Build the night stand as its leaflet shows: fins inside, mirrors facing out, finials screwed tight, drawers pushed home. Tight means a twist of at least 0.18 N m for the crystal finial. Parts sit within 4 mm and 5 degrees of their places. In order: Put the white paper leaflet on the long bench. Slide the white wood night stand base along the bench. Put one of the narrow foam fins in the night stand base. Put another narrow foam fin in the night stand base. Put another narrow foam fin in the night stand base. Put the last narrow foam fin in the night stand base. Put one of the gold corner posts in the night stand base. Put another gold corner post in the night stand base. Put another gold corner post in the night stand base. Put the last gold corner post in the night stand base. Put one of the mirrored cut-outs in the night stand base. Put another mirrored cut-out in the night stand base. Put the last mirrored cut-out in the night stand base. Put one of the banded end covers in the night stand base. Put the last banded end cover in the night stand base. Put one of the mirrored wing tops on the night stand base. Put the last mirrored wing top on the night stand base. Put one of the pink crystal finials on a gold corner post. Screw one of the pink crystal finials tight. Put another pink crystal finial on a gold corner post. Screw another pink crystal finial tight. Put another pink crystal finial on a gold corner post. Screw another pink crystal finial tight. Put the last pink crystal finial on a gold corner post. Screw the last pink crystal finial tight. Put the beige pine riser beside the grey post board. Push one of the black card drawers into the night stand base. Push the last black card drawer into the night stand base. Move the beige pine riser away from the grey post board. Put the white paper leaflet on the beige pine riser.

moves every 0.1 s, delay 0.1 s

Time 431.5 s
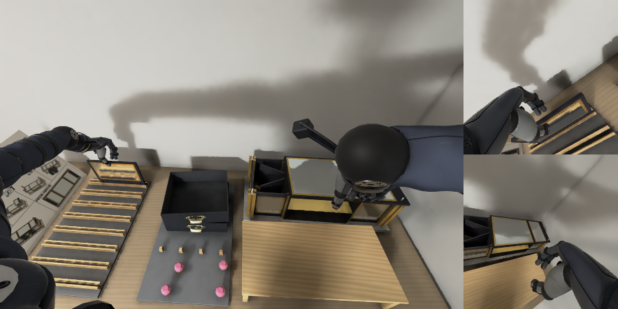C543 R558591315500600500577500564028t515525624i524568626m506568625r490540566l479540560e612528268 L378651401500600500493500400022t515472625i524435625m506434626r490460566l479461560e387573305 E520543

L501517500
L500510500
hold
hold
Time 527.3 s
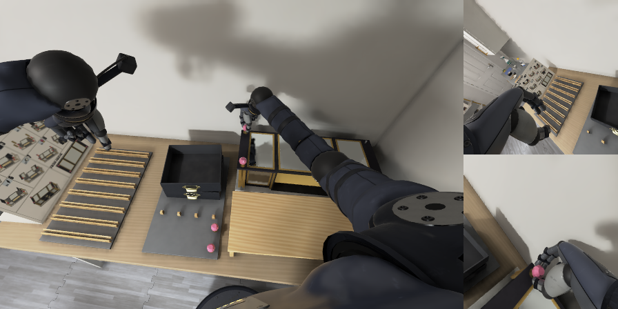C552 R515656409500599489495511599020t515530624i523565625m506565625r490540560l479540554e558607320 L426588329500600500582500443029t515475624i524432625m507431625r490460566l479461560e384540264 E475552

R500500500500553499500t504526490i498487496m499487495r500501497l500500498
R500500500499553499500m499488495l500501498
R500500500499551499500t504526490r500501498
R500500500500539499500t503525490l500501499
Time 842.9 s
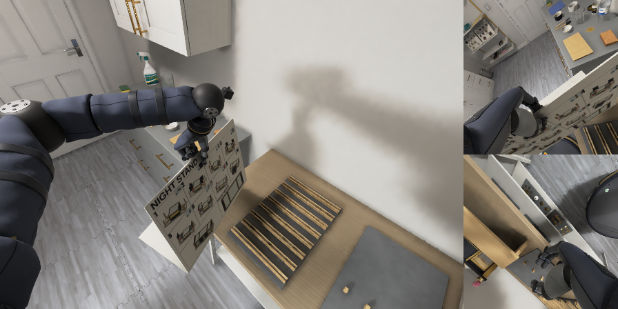C543 R593676210564496577512599495031t515524625i524569625m506569626r490540566l479539560e606594168 L478610359523597488584474452000t514459624i520447625m507447624r490457556l478459551e414555322 E513544

B468500500
B483500500
B495500499
B500500494
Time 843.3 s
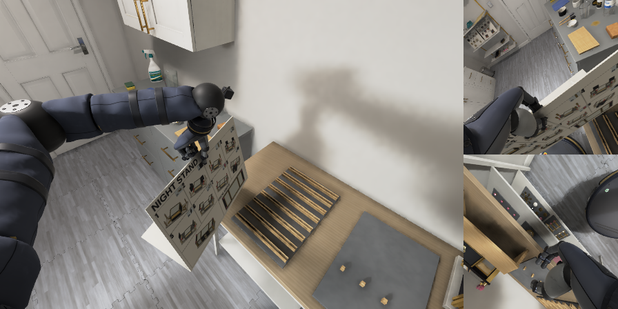C543 R593676210564496577512599495031t515524625i524569625m506569626r490540566l479539560e607594171 L478609360523597488584474452000t514459624i520447625m507447624r490457556l478459551e414555325 E513544

B501500488
B500500481
B500500475
B500500469
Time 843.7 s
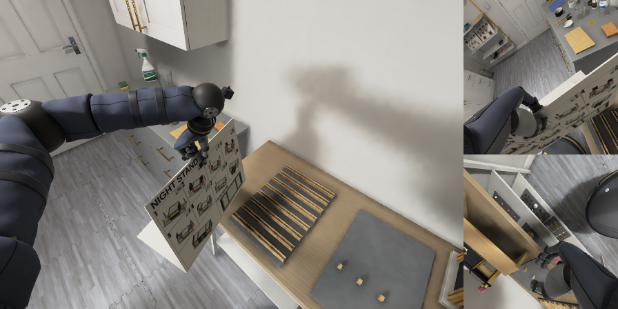C543 R593676209564496577512599495031t515524625i524569625m506569626r490540566l479539560e606593167 L478610359523597487584474452000t514459624i520447625m507447624r490457556l478459551e415555324 E513544

L501498499 B500500464
B500500459
R500500500 L501500502t501472486m498513493 B500500454
R500500499 L501499500500501500500 B500500449
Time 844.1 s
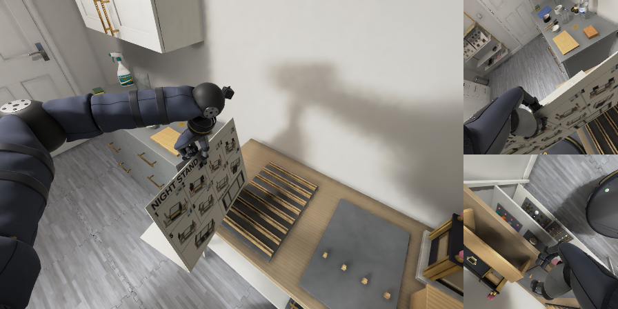C543 R593676209564496577512599495031t515524625i524569625m506569626r490540566l479539560e606593169 L478610359523597487584474452000t514459624i520447625m507447624r490457556l478459551e414555324 E513544

Lm500512494 B500500444
Li500516492m503509496 B500500439
B500500434
Li498512495m501512494 B500500431
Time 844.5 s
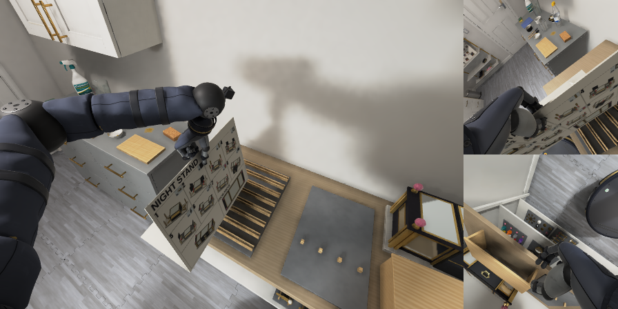C543 R593676209564496577512599495031t515524625i524569625m506569626r490540566l479539560e605593166 L479610359523597487584474452000t513459624i526448624m505447625r490457556l478459551e417555326 E513544

Li496502499m500514492 B500500428
L500499500t504472486i497500500m499517490 B500500425
R500500499 Li497504499m498518490 B500500421
Lt505473487i497509497 B500500419
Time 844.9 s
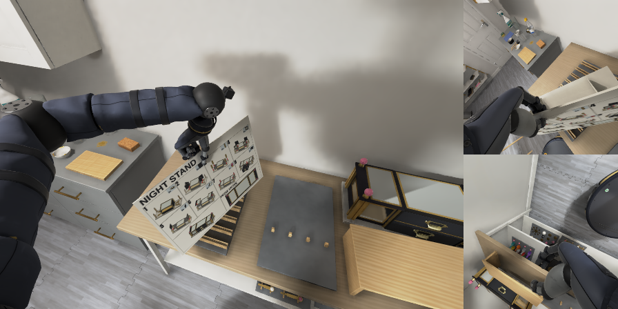C543 R593676209564496577512599495031t515524625i524569625m506569626r490540566l479539560e606593169 L479610359523597487583474451000t511458623i525448624m506444626r490457556l478459551e414555323 E513544

Lt504474488i496512495 B500500417
Lt503474487i496514493m497517490 B500500415
B500500414
Lt503473487i497514494m498515491 B500500414
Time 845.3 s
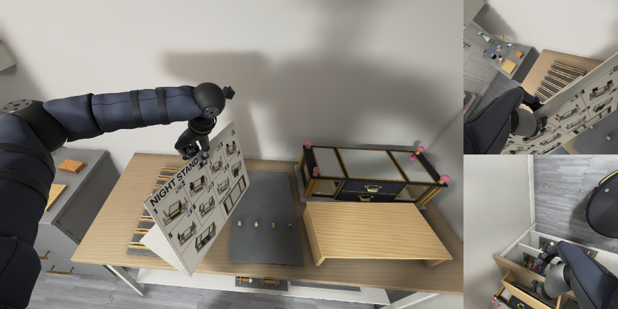C543 R593676209564496577512599495031t515524625i524569625m506569626r490540566l479539560e606593169 L479610359523597487584474452000t514459624i524446625m507447625r490457556l478459551e414555324 E513544

R500500499 Lm500514492 B500500413
L501499499 B500500413
Lt506472486i497510495m503511494 B500500413
L500499499t506471486i497511495m504509496 B500500415
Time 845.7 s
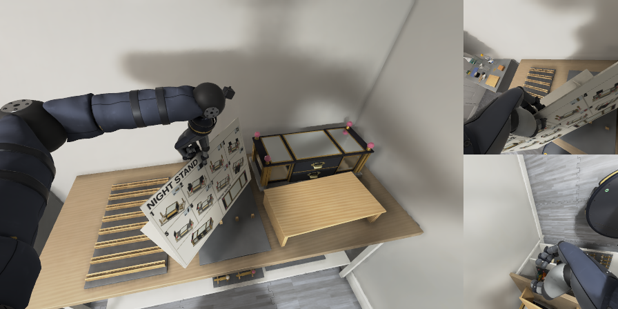C543 R593676208564496577512599495031t515524625i524569625m506569626r490540566l479539560e605593165 L479610359523597487583474451000t512459624i524448625m501447624r490457556l478459551e418555326 E513544

Lm503511494 B500500416
Lt504473487m500515492 B500500418
B500500420
B500500423
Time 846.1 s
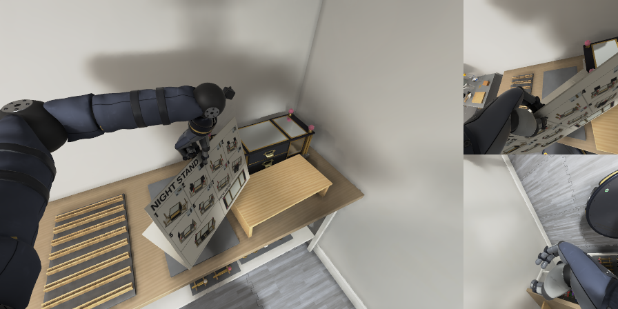C543 R593676209564496577512599495031t515524625i524569625m506569626r490540566l479539560e605593166 L479610359522597487584474452000t513460624i525446625m503448624r490457556l478459551e417555326 E513544

Lt504471486i495514494m503506497 B500500426
Lt502470485i495516493m503503498 B500500429
Li495519491 B500500433
R500500500 Lt500472486m501506496 B500500437
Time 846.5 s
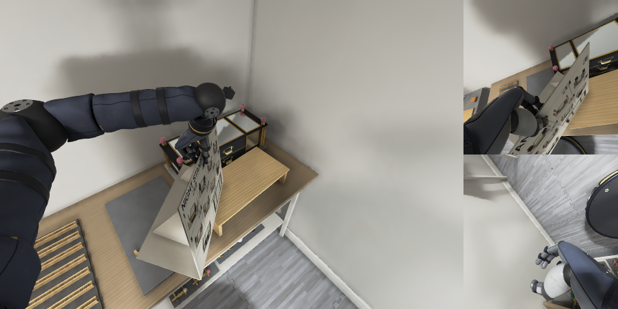C543 R593676208564496577512599495031t515524625i524569625m506569626r490540566l479539560e606593169 L479610359522597487584474452000t517459624i525443626m505450623r490457556l478459551e414555324 E513544

L499498499i493515494m500512494 B500500442
Li493507497m499518490 B500500447
Lt506474487m499522487 B500500452
Li497509496m499521488 B500500457
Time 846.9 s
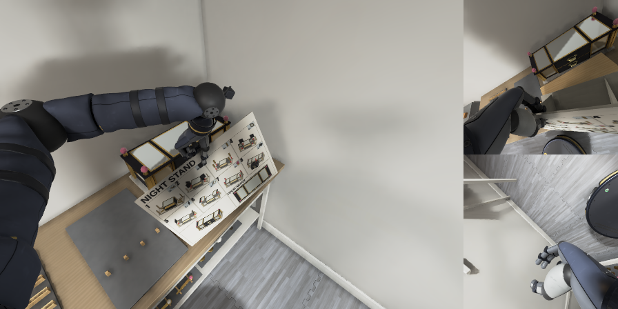C543 R593676209564496577512599495031t515524625i524569625m506569626r490540566l479539560e605593167 L478610359523597487583474451000t511458623i523449624m507443626r490457556l478459551e416555325 E513544

Li497513494m498519490 B500500462
Li497516493m500515492 B500500467
R500500500 L499499499 B500500473
Lt505472487m501511494 B500500479
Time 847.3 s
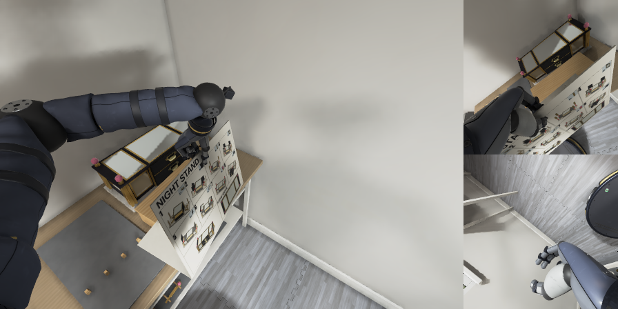C543 R593676209564496577512599495031t515524625i524569625m506569626r490540566l479539560e606593168 L478610359522597487584474452000t514460624i526447625m502448624r490457556l478459551e415555324 E513544

Lt505471486i495512495m504508496 B500500486
R500500501 Li494510495m502511493 B500500492
Lm498516490
Lt505473487i495512494
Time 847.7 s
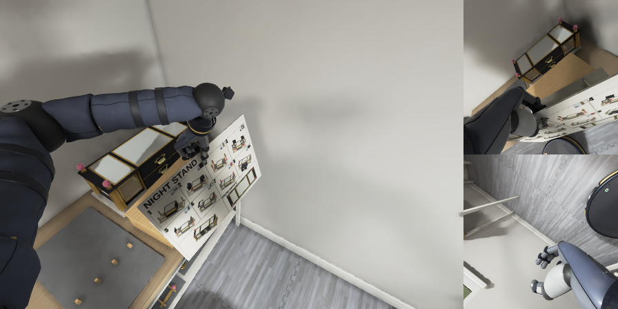C543 R593676209564496577512599495031t515524625i524569625m506569626r490540566l479539560e606593169 L478610359523597487584474451000t513459624i524448625m505445626r490457556l478459551e414555324 E513544

Li497514493
L499499500500499500500m499515492
hold
Lt503472486i493513494
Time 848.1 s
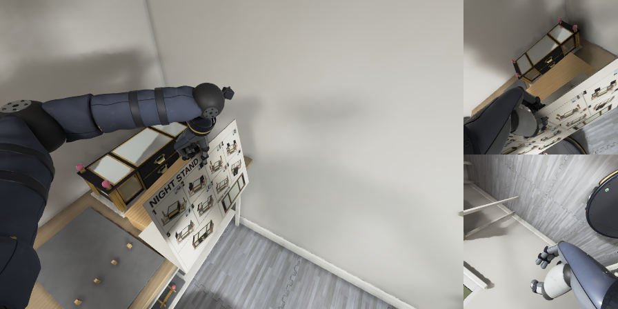C543 R593676209564496577512599495031t515524625i524569625m506569626r490540566l479539560e606593169 L478610359523597487584474452000t516460624i527448625m508447624r490457556l478459551e414555324 E513544

Li493511495m496515491
hold
L500498499i496513493
Lt505472486i496514493m499514492
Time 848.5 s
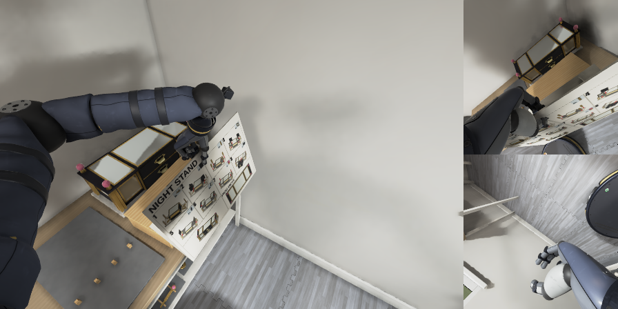C543 R593676209564496577512599495031t515524625i524569625m506569626r490540566l479539560e606593169 L478610359523597487584474452000t514459624i523447625m505447625r490457556l478459551e414555323 E513544

L499497500i497516492m500513493
L498490502i499518491e499489499
L494481507t503472486m497513492e497480498
L486474515500499500500m498512493e493481496
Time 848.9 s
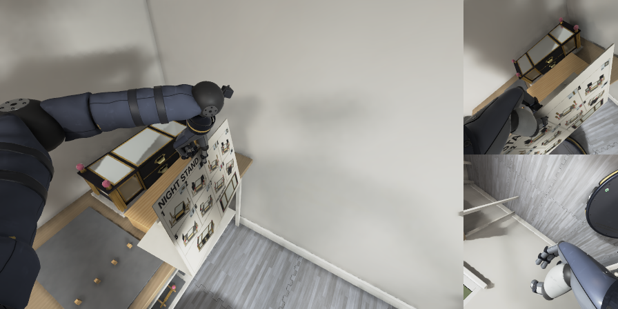C543 R593675209564496577512599495031t515524625i524569625m506569626r490540566l479539560e607593169 L477606360523597487584474452000t516459624i520447625m507448624r490457556l478459551e413550323 E513544

L477471523e491486495
L468475532500499500500e489491494
L462480539500499500500t502472486m497513492e491493495
L459485542500499500500e493494496
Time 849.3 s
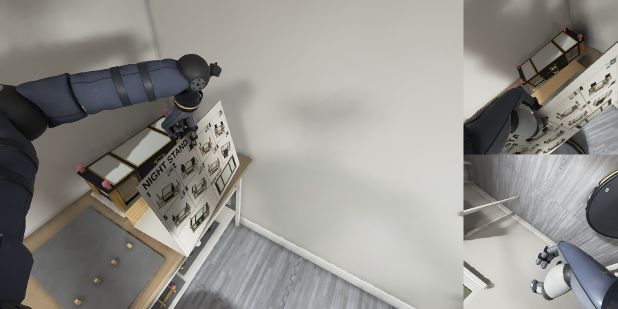C543 R593676209564496577512599495031t515524625i524569625m506569626r490540566l479539560e606593169 L469597369523597487584474453000t515460624i520447624m508448624r490457556l478459551e410547322 E513544

L460490542500498500500e497497498
L461493541i500518491m499511494e501498500
L466499536501499501500e504501502
L479515522e502505501
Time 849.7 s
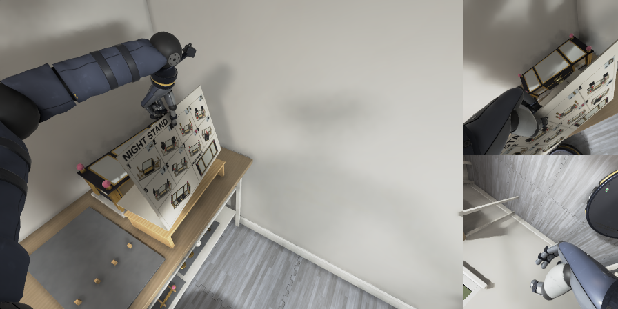C543 R593676209564496577512599495031t515524625i524569625m506569626r490540566l479539560e606593169 L449593389524596487585473456000t515459624i521447625m505448624r490457556l478459551e409545321 E513544

L491531509i498516493
L498539502
L500538500
L501530499t503472487i500519491
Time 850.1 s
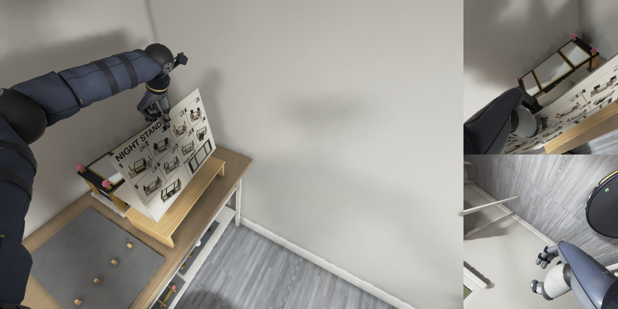C543 R593676209564496577512599495031t515524625i524569625m506569626r490540566l479539560e607593169 L445606393523597488586474456000t514459624i518447625m505448624r490457556l478459551e409551321 E513544

L501520499
L501509499i499518491m500510494
Lt500471486i497512495
Li496507496m501511494
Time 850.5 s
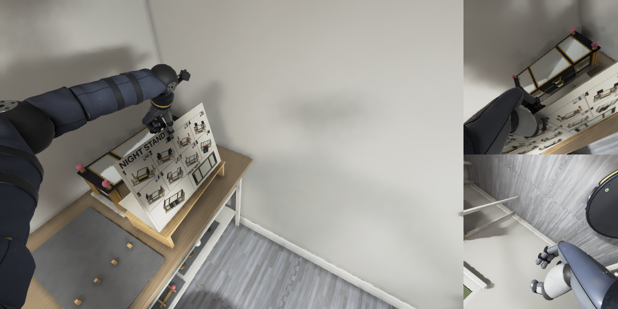C543 R593676209564496577512599495031t515524625i524569625m506569626r490540566l479539560e607593169 L446613393523597488586474456000t515461624i525450624m504447624r490457556l478459551e409554321 E513544

Lt504470486i497505498
Lt504471486i497508496m501514492
Lt503473487i497511495m498516491
L500501500499496500500
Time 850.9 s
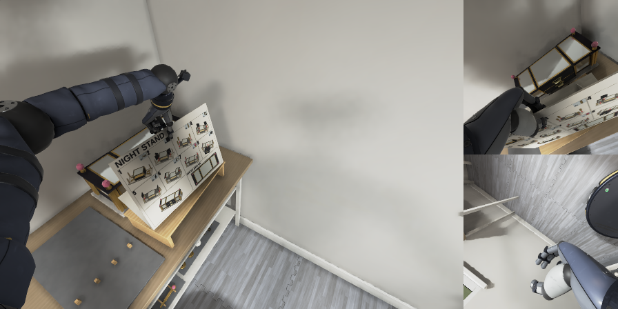C543 R593676209564496577512599495031t515524625i524569625m506569626r490540566l479539560e607593169 L445613393523597488586474455000t514459624i525447625m509446625r490457556l478459551e409554321 E513544

L501504501498492500500m495517490
L501508502497489499500
L500510503496489499500t504472487
L496511504495492498500
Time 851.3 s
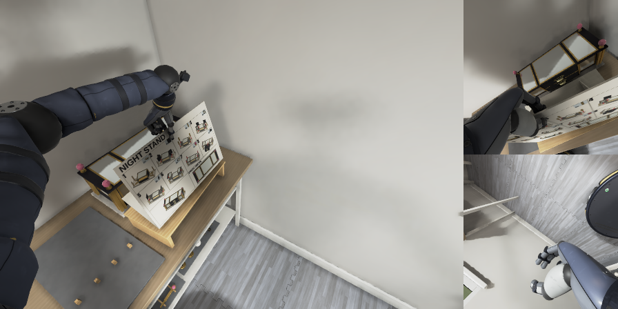C543 R593676209564496577512599495031t515524625i524569625m506569626r490540566l479539560e606593169 L446616394525596488590472467000t513459624i525449624m508446625r490457556l478459551e414556324 E513544

L489511506496496495500
L483511508496499493500
L479509510496500492500
L479509510496500491500
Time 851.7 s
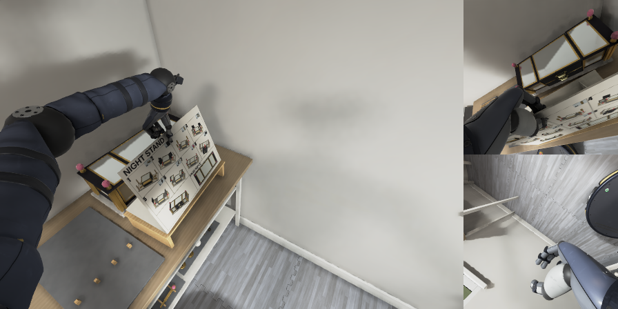C543 R593676209564496577512599495031t515524625i524569625m506569626r490540566l479539560e606593169 L441621397533593483589463474000t514459624i525449624m508446625r490457556l478459551e416559324 E513544

L480510510496500492500t505472486
L483509509496500493500
L485508508497500493500
L490505505498500495500
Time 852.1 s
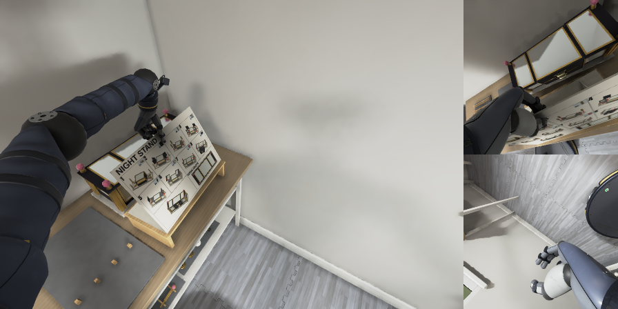C543 R593676209564496577512599495031t515524625i524569625m506569626r490540566l479539560e607593169 L434625400543587477585452477000t514459624i525449624m508446625r490457556l478459551e420562326 E513544

hold
Lt506470485i497509496m497516491
L498503501
hold
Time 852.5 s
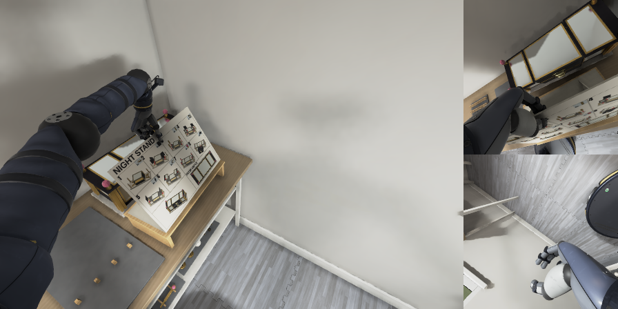C543 R593676209564496577512599495031t515524625i524569625m506569626r490540566l479539560e606593169 L432625402547585476582448477000t514460624i525450624m507447625r490457556l478459551e424563327 E513544

Lt507470485i496508496m498514491
Lt507473487i497507497m499513493
Lt503487496i499503499m499506497
Lt499500500i501500500m498500500
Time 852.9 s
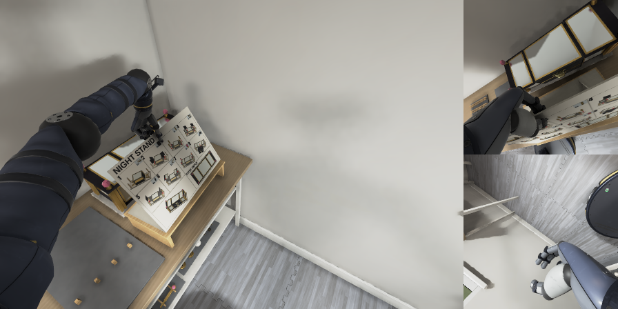C543 R593676209564496577512599495031t515524625i524569625m506569626r490540566l479539560e606593170 L431625402547585476582448477000t514460624i524449624m509447624r490457556l478459551e424563327 E513544

Lt499502500i501499500m498498500
Lt500502500i501497500m499497500
L499502500t500502499i501495500m499495500
Lt501506499i501489500m500490500r500502502l500501502
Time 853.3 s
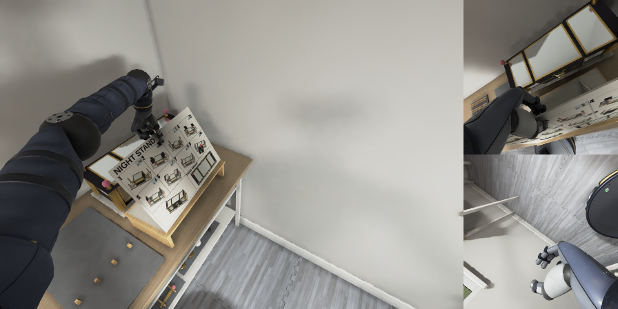C543 R593676209564496577512599495031t515524625i524569625m506569626r490540566l479539560e606593169 L431626402547585476582448478005t513466625i525447624m507445625r490457556l478459551e424563327 E513544

Lt502511499i500486501m500487501r500502506l500501503
Lt503511499i499488501r500500505
Lt501505500r500500503l501501505
Li499497500r500500502
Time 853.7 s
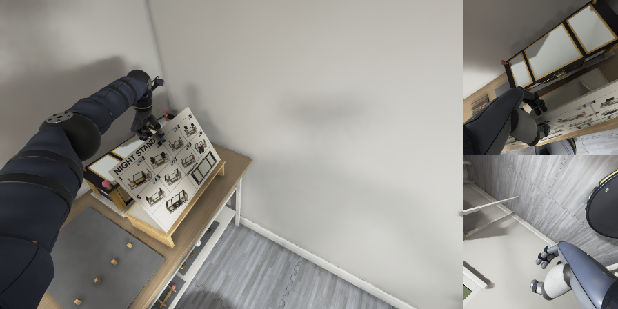C543 R593676209564496577512599495031t515524625i524569625m506569626r490540566l479539560e607593169 L431626402547585476583448478029t515477624i525433625m507432625r490459561l478460554e424563327 E513544

Lt500499501r500500502l501501504
Lr500500502
L497495501t500499500r500500502
L493487503r500500502l500500501
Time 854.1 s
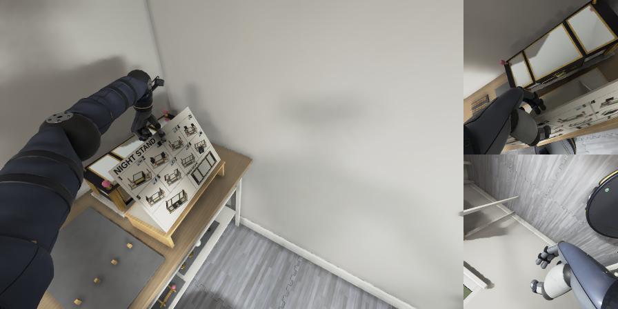C543 R593676209564496577512599495031t515524625i524569625m506569626r490540566l479539560e606593169 L431626402547585476583448478030t515476625i524431625m507431625r490459563l479461559e424563327 E513544

L490480506
L487475507r500501501
L490479504r500501501e533488507
Le518494503
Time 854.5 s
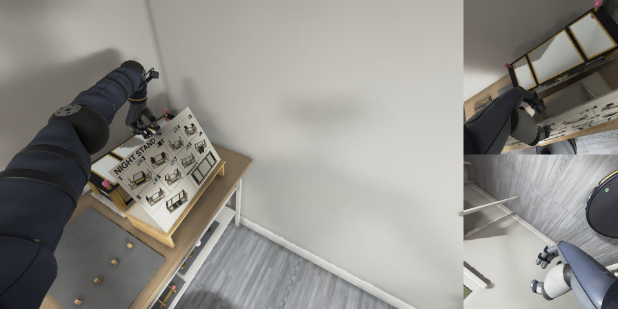C543 R593676209564496577512599495031t515524625i524569625m506569626r490540566l479539560e607593169 L427617404547585476583448478030t515476624i524431625m507431625r490460565l479461560e435558329 E513544

L499498500
hold
hold
hold
